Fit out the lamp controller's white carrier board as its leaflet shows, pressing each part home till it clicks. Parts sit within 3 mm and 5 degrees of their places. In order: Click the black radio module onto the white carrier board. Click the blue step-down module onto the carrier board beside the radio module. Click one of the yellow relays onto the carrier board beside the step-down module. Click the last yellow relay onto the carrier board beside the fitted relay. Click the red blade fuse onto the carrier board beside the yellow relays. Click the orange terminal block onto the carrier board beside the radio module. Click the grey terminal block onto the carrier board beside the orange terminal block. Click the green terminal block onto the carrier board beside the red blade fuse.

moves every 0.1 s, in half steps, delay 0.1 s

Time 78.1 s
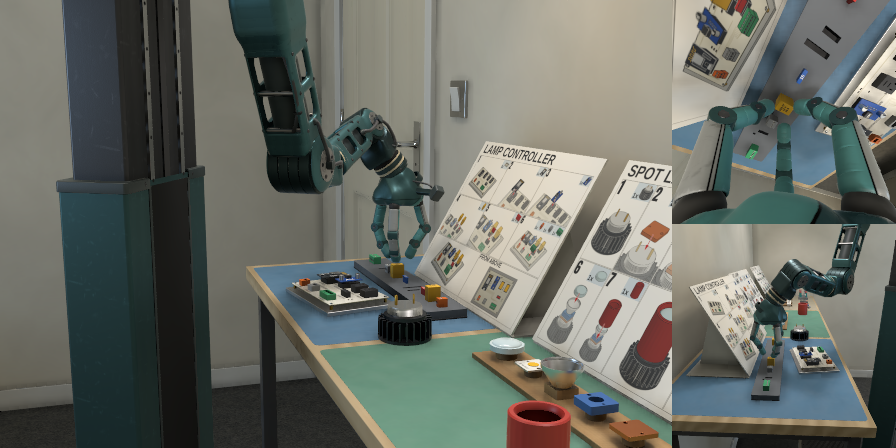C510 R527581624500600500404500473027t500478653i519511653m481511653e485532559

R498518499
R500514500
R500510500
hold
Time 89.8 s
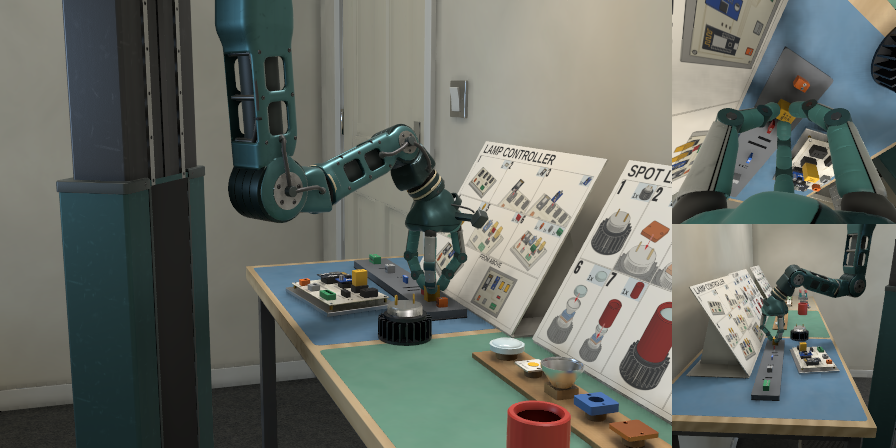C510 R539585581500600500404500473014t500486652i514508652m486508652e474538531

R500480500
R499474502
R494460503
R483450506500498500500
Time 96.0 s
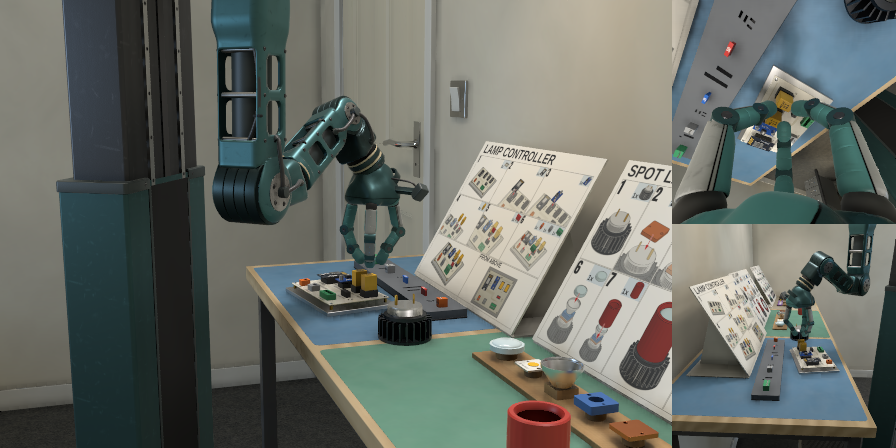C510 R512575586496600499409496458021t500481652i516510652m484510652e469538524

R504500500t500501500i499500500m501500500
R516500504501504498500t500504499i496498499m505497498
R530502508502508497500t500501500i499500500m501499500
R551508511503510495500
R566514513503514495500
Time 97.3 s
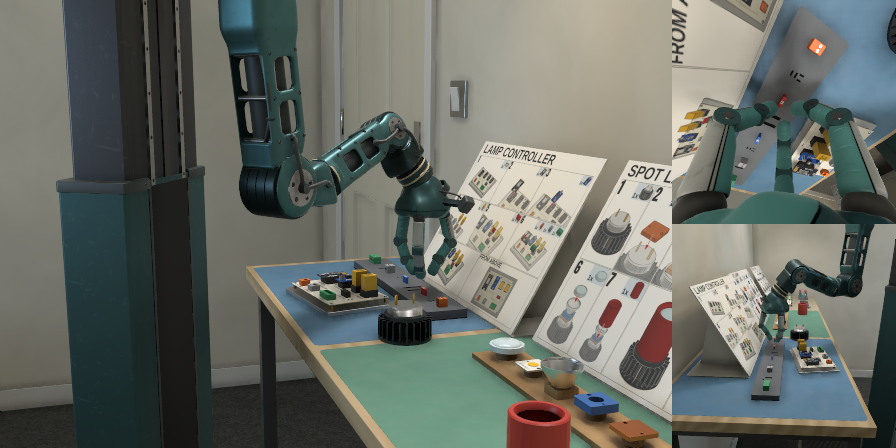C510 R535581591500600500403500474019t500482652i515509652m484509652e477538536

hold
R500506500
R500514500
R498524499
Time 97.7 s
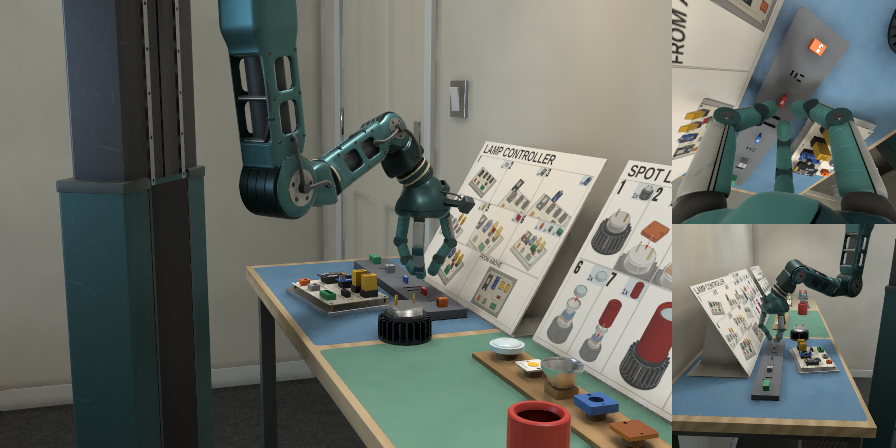C510 R535582591500600500403500474019t500482652i515509652m484509652e477538536

R500526500
R500524500
R500518500
R500512500
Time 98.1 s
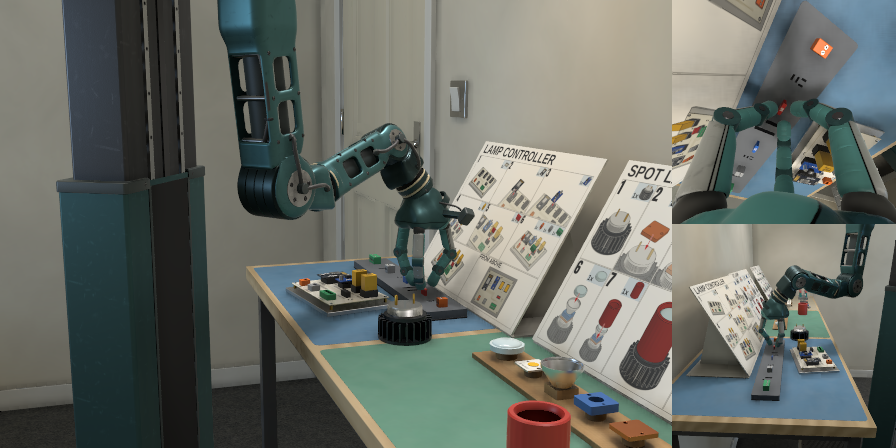C510 R535586591500600500404500474019t500482652i515509652m484509652e477538535

R500508500
hold
hold
Rt500503500i499499500m502499500
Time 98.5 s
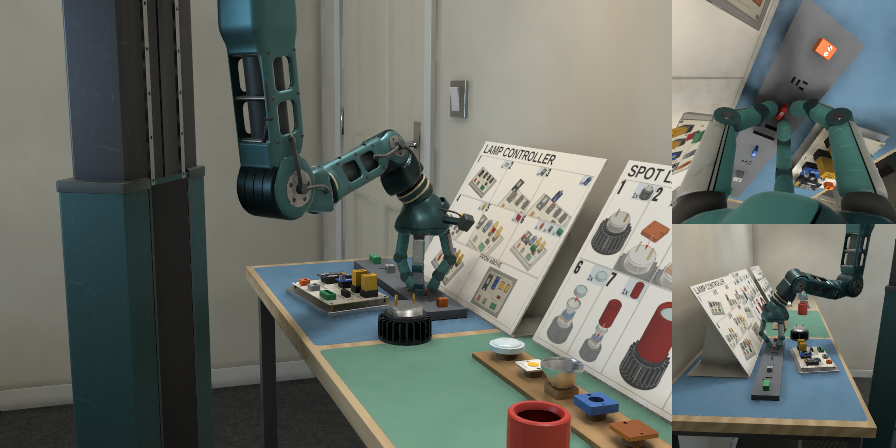C510 R535588591500600500404500474019t500482652i515509652m484509652e476538535

Rt500505500i497498500m504498500
Rt500505500m504497500
Rt500505500i497498500m505497500
Rt500505500i497498500m505497500
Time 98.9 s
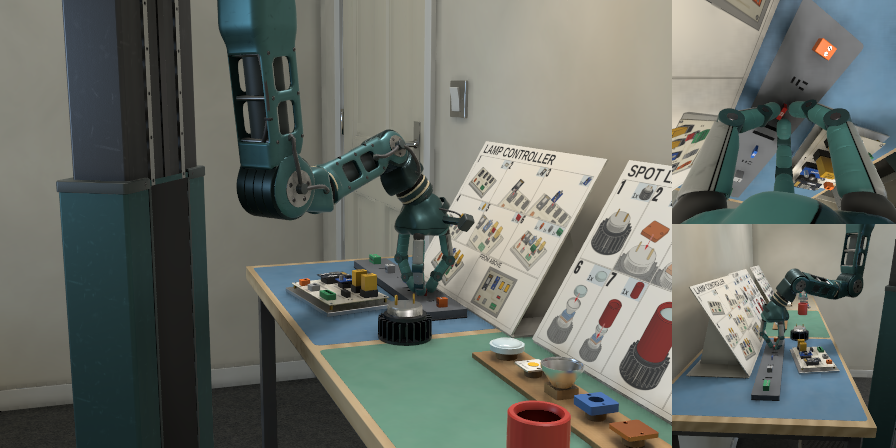C510 R535588591500600500403500474012t500487652i513508652m487507653e476538535

Rt500500499i499499501m501500500
Rt500502498i498499498m503498497
Rt500503498i498499498m503498497
hold
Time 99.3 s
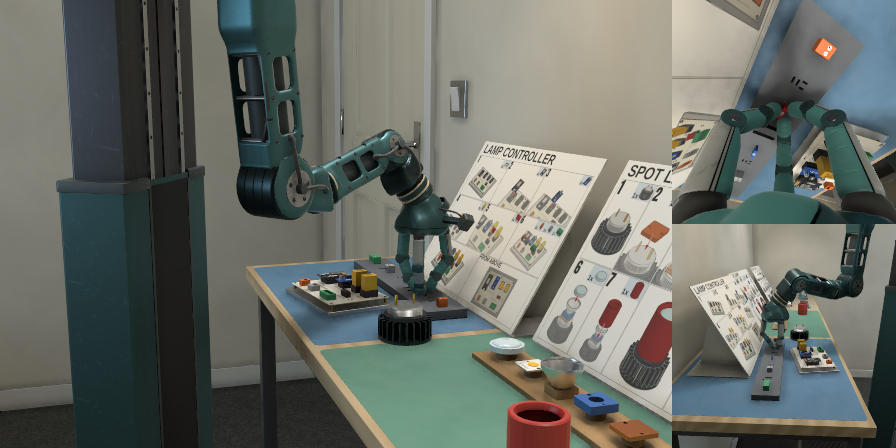C510 R535588591500600500404500474009t500487652i512507653m489506653e476538535

Rt500503499m501499500
R500496500
R500494500
R500494500
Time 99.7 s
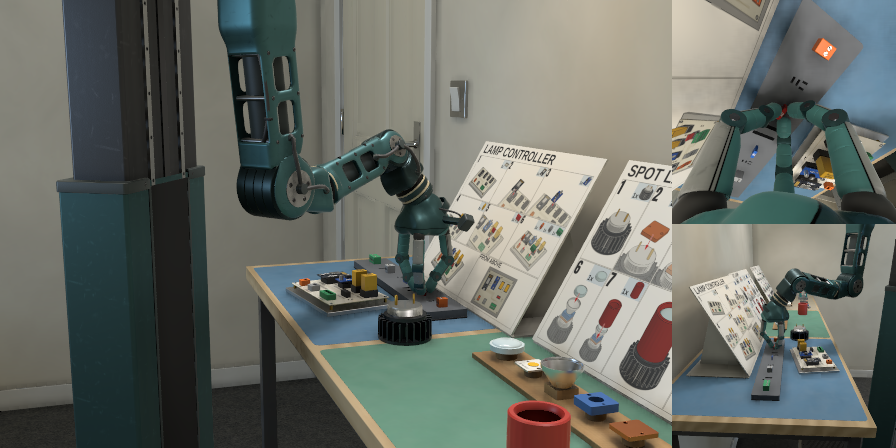C510 R535588591500600500403500474009t500488652i512507652m489506653e477538535

R500496500
hold
hold
hold
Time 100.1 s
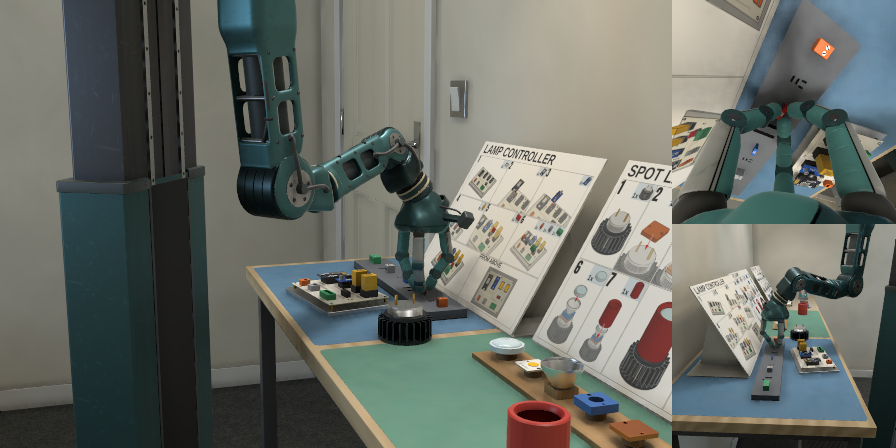C510 R535587590500600500403500474009t500488652i512507652m489506653e477538535

R500492500
R500480500
R498464499
R489452498500498500500
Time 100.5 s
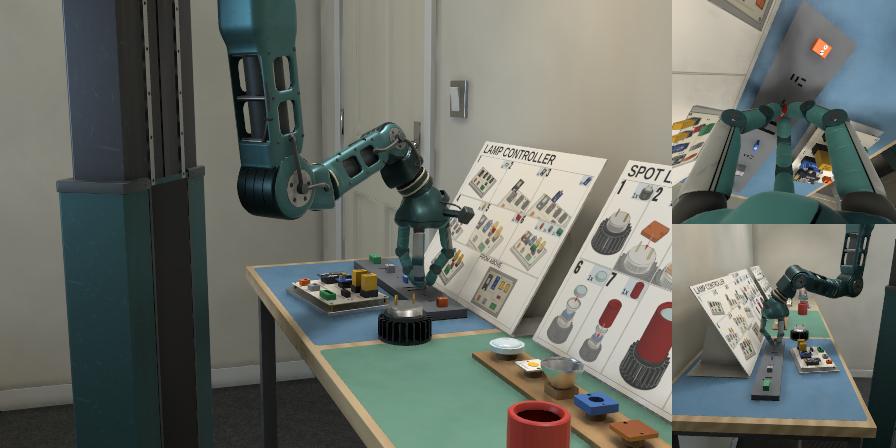C510 R535584590500600500404500474009t500488652i512507652m489506653e477538535

R457452498505494496500
R421460494507490492500
R397470487505486496500
R391476486503484499500
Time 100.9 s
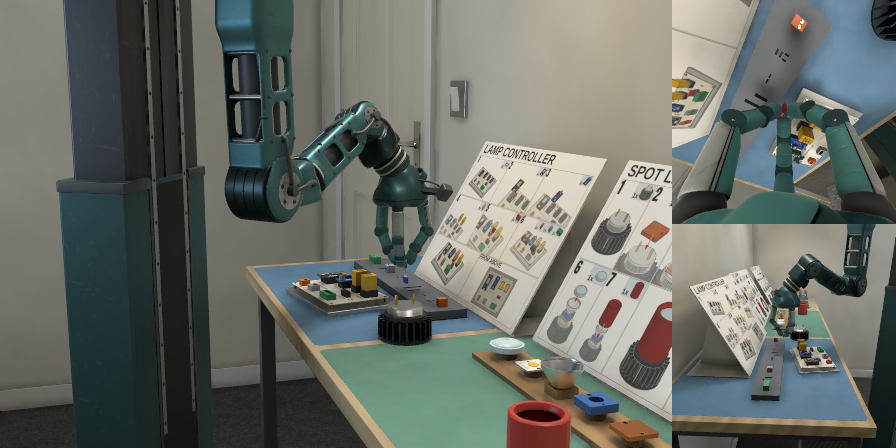C510 R524575590504600503405505469009t500488652i512507652m489506653e473538530

R402492485498484503500i499498500
R422506487494486506500i499498500m501498499
R446516490493490508500i499498499m501498499
R465516493494494506500i499498499m501498499
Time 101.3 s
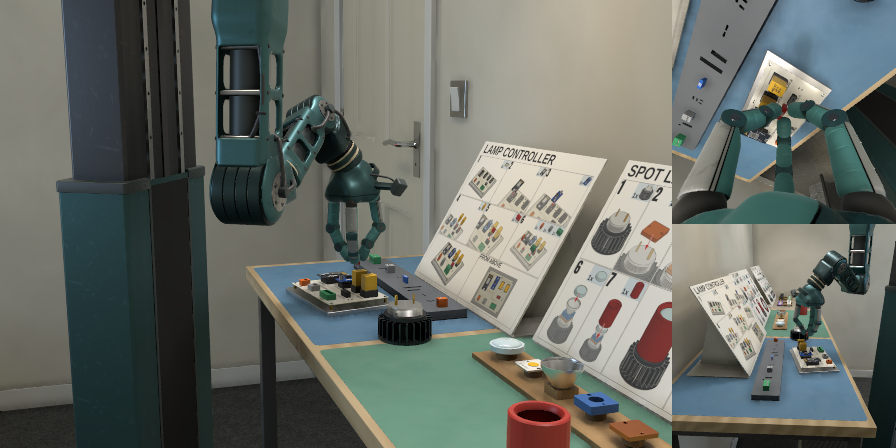C510 R503574586501600502409502458009t500488652i512507652m490506652e469537518

R481510496i499498499m501498499
R494504499499498502500i499498499
Ri499498499
Ri499498499m501498499
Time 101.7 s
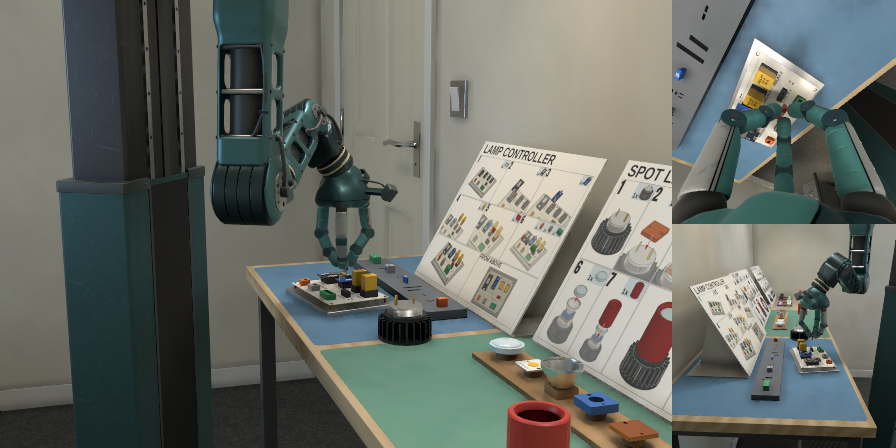C510 R501575586500600500410500456009t500488652i512507652m490506652e469537517

Ri499498500m501498500
R502506501i499498500m501498500
R500512500500498500500i499498499m501498499
R499520497i499498499m501498499
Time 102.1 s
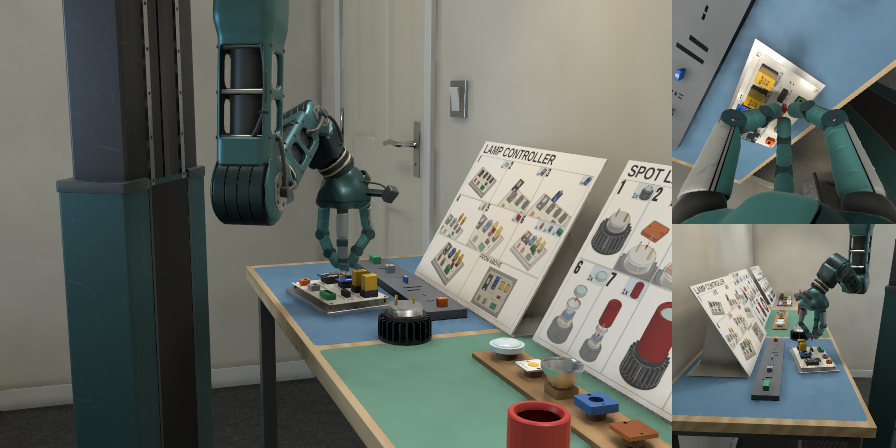C510 R501577586500600500410500456009t500488652i512507652m489506653e469537517

R501524498500498500500i499498499m501498499
R500522500i499498499m501498499
R500518500i499498499m501498499
R500514500i499498499m501498499
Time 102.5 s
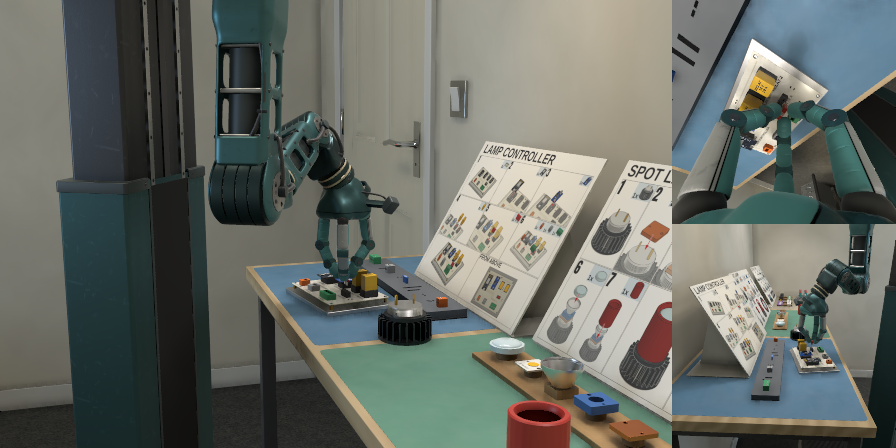C510 R501581586500600500411500455009t500488652i512507652m490506652e468537516

R500510500i499498499m500498499
R500506500i499498499m500498499
R500506500i499498500m501498500
Ri499498500m501498500
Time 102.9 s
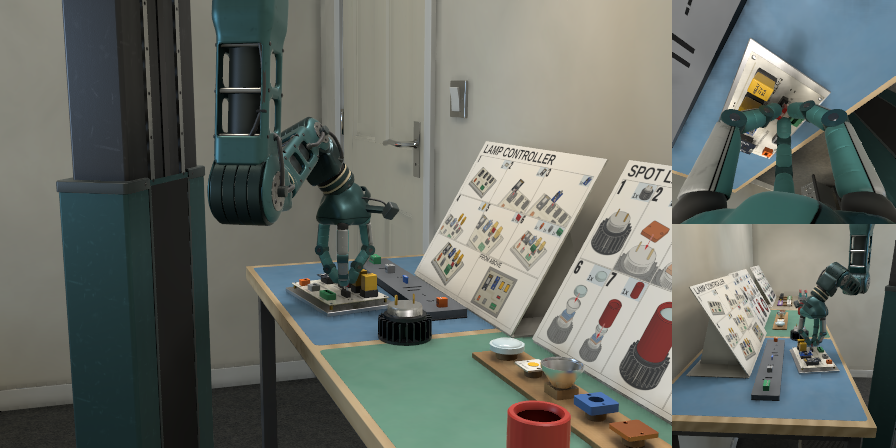C510 R501583586500600500411500455009t500488652i512507652m489506652e468537515

Ri499498499m501498499
R498500499501500498500i499498499m501498499
R497500498501500494500
R497500498503500490500
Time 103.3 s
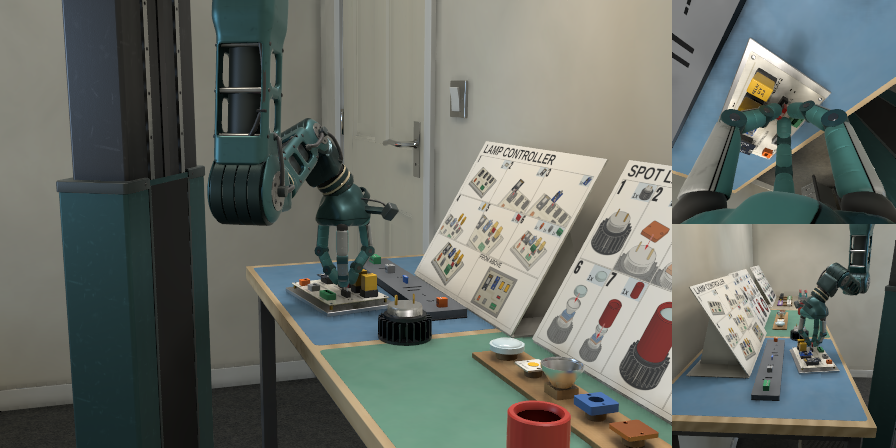C510 R501583586501600500411501455008t500488652i512507652m489506652e468537515

R497502498505500491500
hold
R500500500
hold
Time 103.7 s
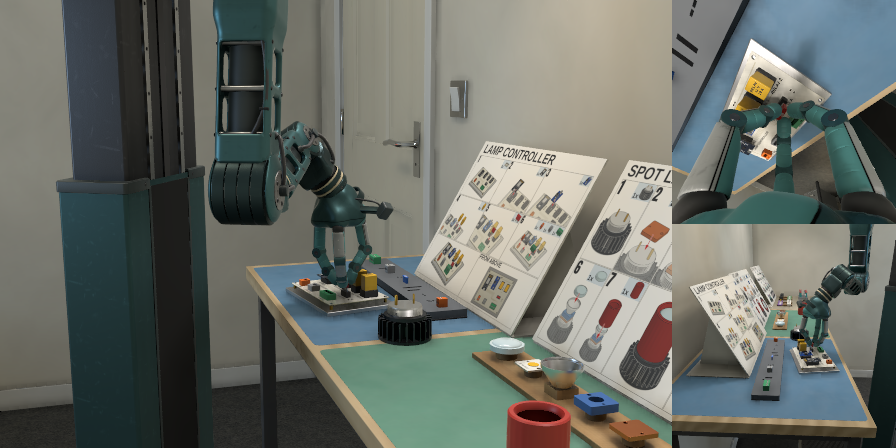C510 R500583585506600503411506455008t500488652i512507652m489506652e469536512

hold
Rt500505498i498497499m503497499
Rt500508496i493494496m507494496
Rt500512494i488491493m513491492
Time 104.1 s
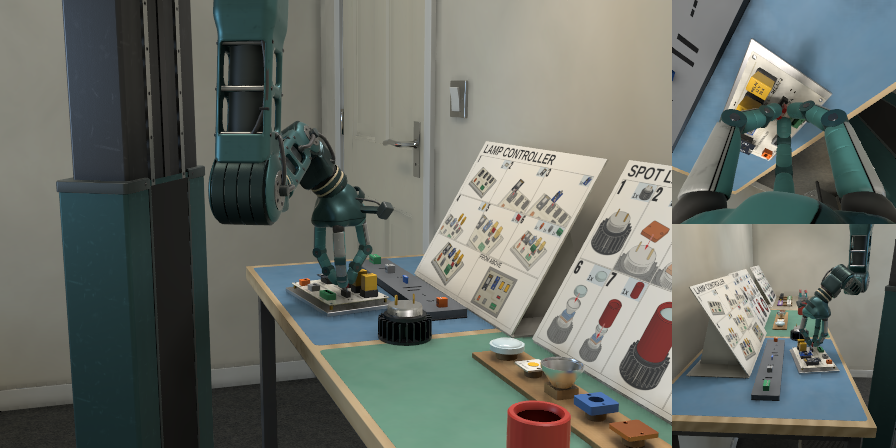C510 R501583586506600503411506455008t500488652i511507652m490506652e469536512

Rt500513493i488491492m513490491
Rt500514492i490492493m511491492
Rt500515492i493494495m510492493
Rt500516491i494493495m510492493
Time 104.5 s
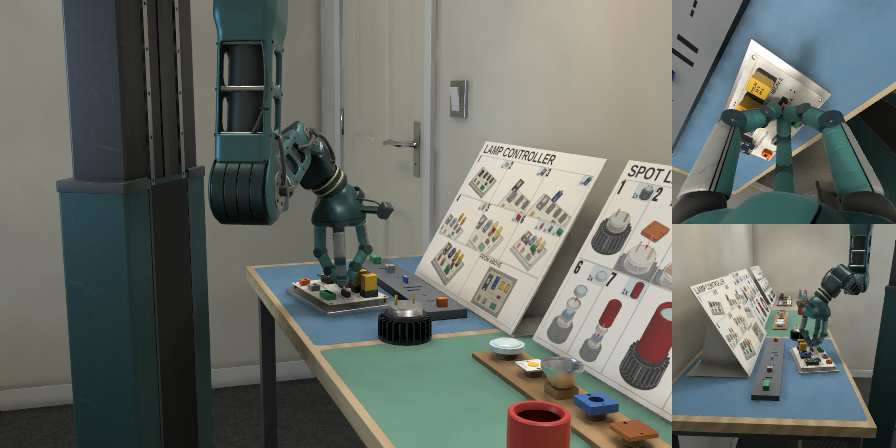C510 R501583585506600503411506455002t500488652i507504649m493504651e469536512

R500498500i494493495m510491493
Ri493493495m510491493
Rt500517491i493492495m510490493
Ri493492494m510490492
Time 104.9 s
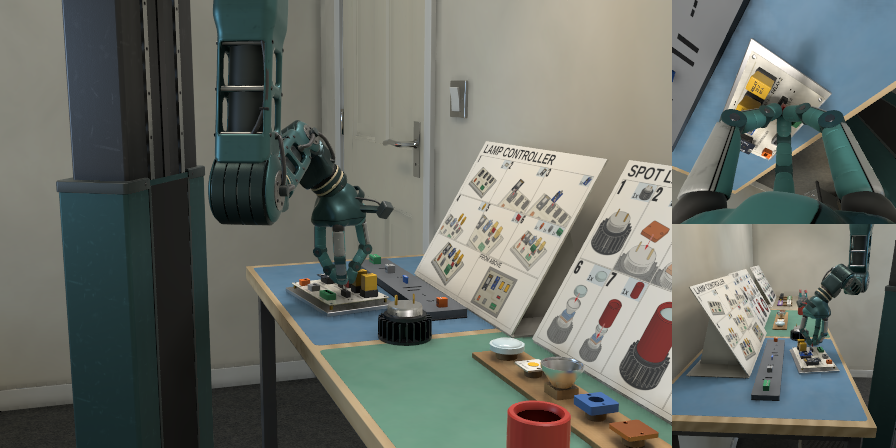C510 R500583585506600503411506455002t500488652i507504649m493504651e469536512

Ri493491495m510489492
Rt500518490i485491489m518490487
R500502500t500510494i489494492m513493491
Rt500505497i494497496m508496495
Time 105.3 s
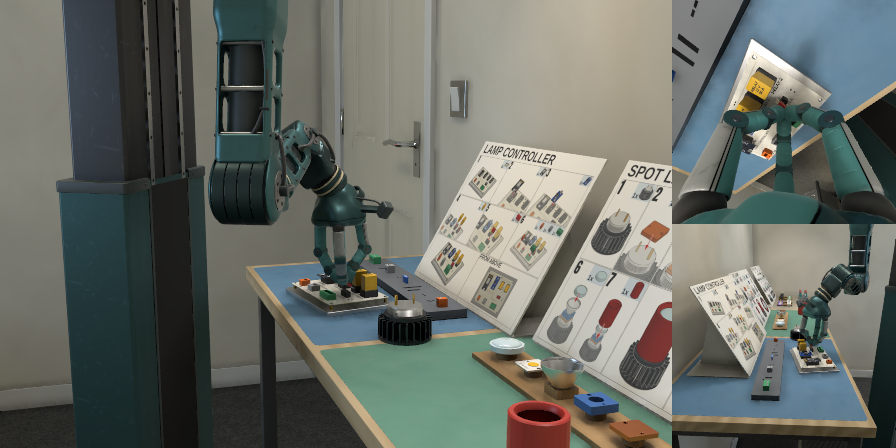C510 R501583586506600503411506455000t500492650i507504650m494504650e469536512

R500502500t500501500i499500499m502499498
hold
hold
hold
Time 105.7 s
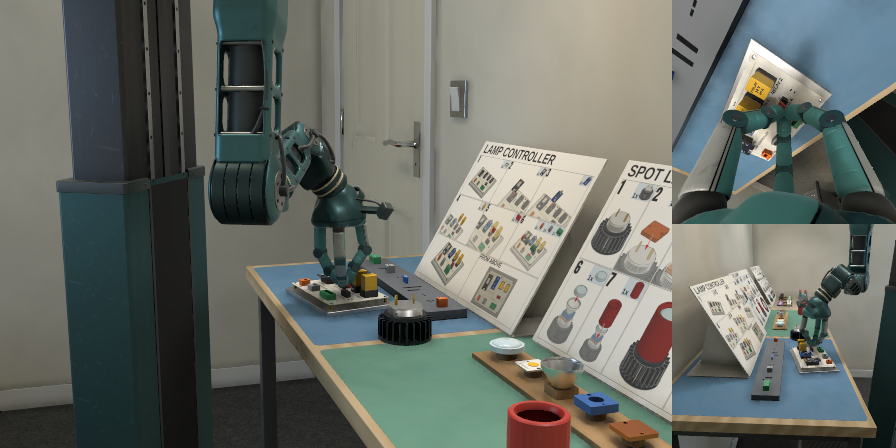C510 R501583586506600503411506455001t500491651i508505650m493504650e469536512

hold
R500498500
hold
hold
hold
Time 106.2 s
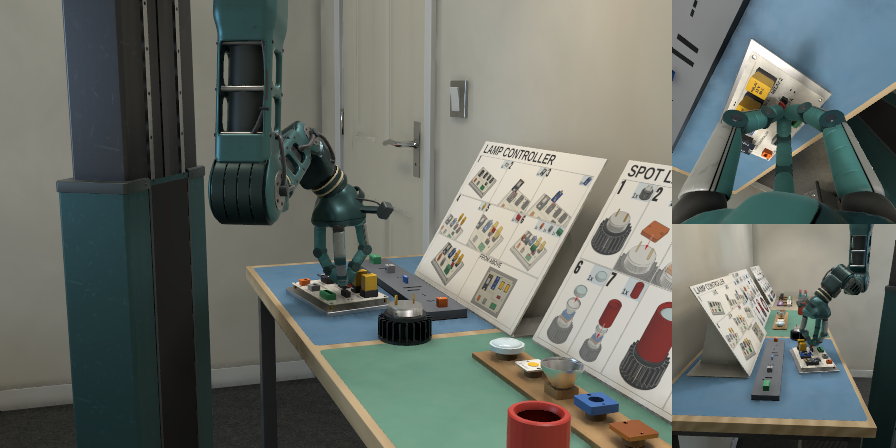C510 R501583586506600503411506455001t500491651i508505650m493504650e469536512

R499500497
R500498496
R501496491
R500496488
R502496485
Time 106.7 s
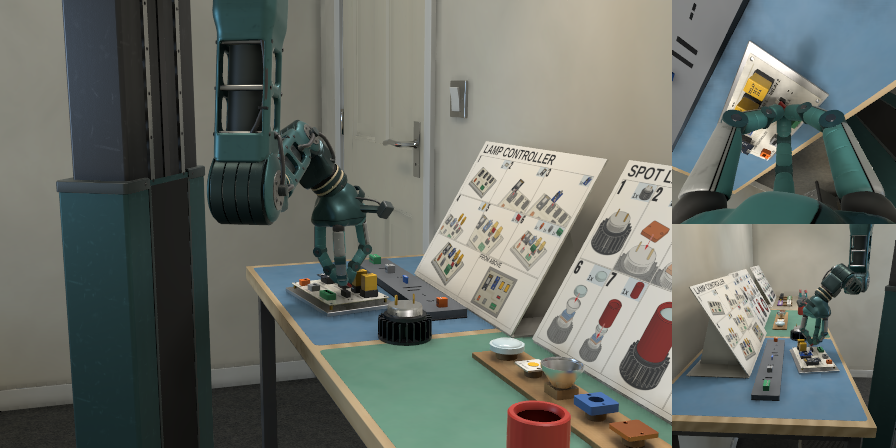C510 R501583584506600503411506455001t500491651i508505650m493504650e469536511

R505496482501498498500
R507496479503498495500
R506496478504498493500
R507498476503498490500
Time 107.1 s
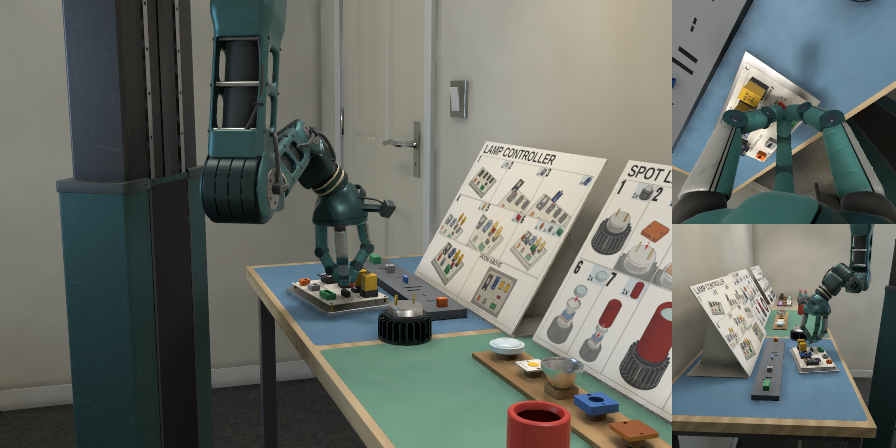C510 R502582580508600504412510454001t500491651i508505650m493504650e467534505

R508498477504496489500
R508496477508494486500
R507494479509494484500
R506496481511494481500
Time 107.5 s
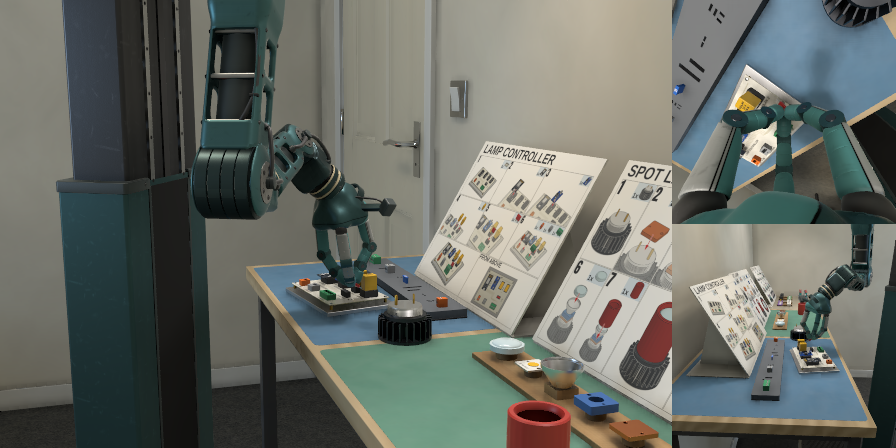C510 R504581575516598509414519452001t500491651i508505650m493504650e466532499

R505496487512494479500
R505496491512494479500
R505496496513492477500
R504496498511492476500
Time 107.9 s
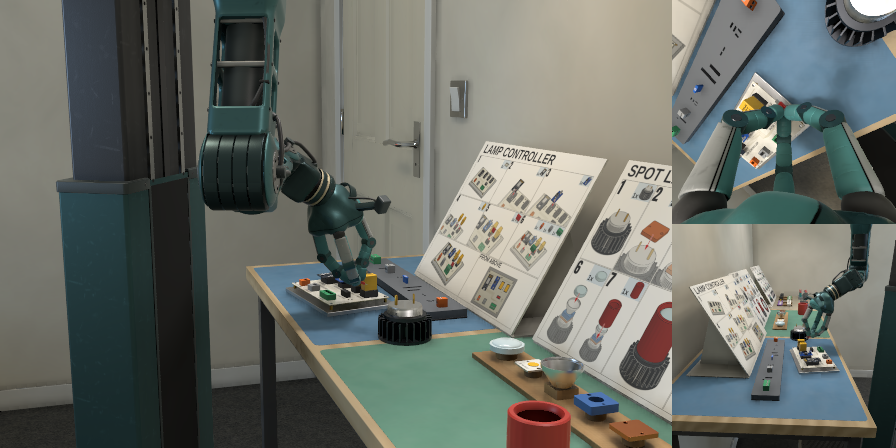C510 R505580573530593518421536451001t500491651i508505650m493504650e469528489

R503496499511492476500
R505498499512494479500
R506498501512494479500
R505498503511494481500
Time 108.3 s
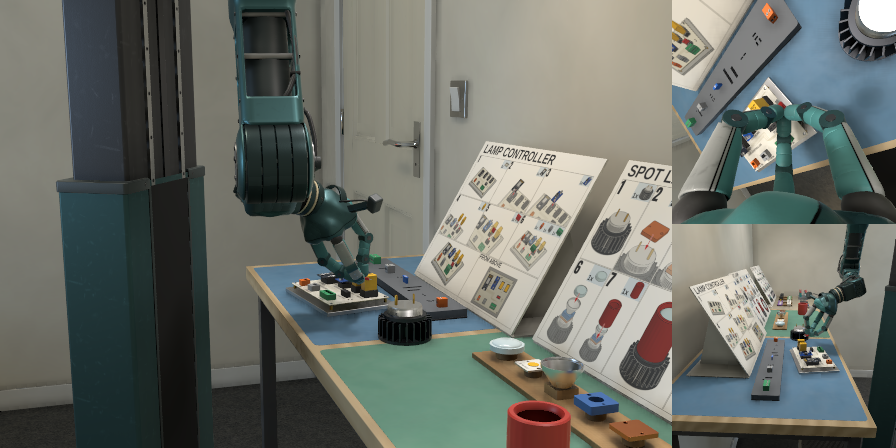C510 R507579573545584529432554451001t500491651i508505650m493504650e482525485

R506500506510494483500
R505502507509494484500
R504502509505496487500
R501502510502498492500
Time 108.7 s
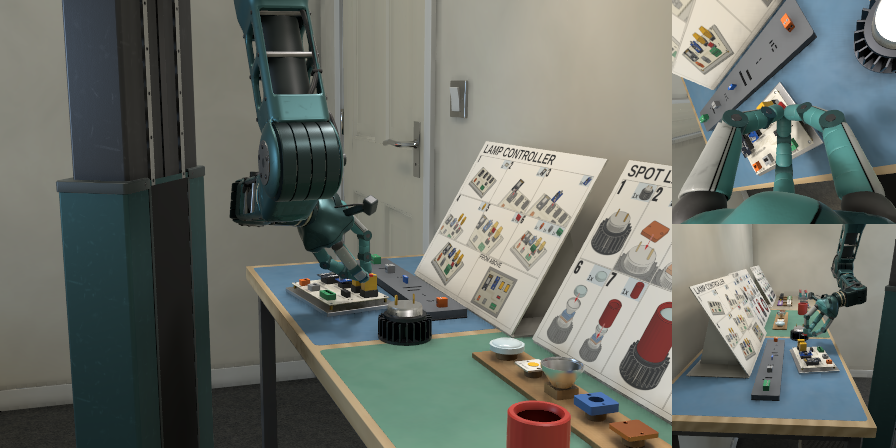C510 R508579575553577536440564452001t500491651i508505650m493504650e487524486

R500502507503498495500
hold
hold
hold
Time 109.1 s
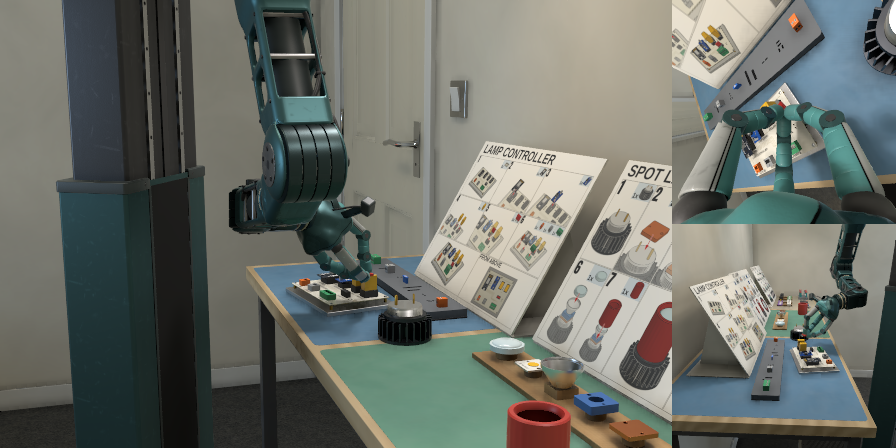C510 R508579576555574538443567452001t500491651i508505650m493504650e489525488

R501498498503504506500
R501498498507508511500
R500498500512512519500
R501500498517514523500
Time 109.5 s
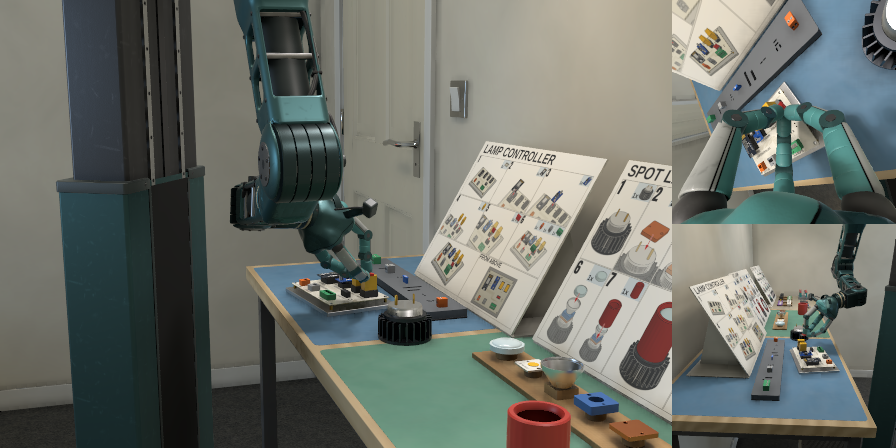C510 R508579576552576539438565457001t500491651i508505650m493504650e487525487

R501498498523520529500
R499498497527526534500
R499498497529528538500
R502500497530530540500
